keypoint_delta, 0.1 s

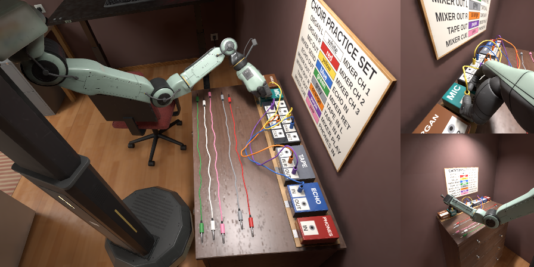R 214 727 834, 53 84 12, 21 1 -98, 4, tips 22 40 129, 24 71 131, 8 54 76, -14 52 68. Base. Camera 797, -9 76 65, 99 12 0

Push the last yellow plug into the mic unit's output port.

R497495499498500509502500493t500494500i499507499m500499506r500498505 B500500500
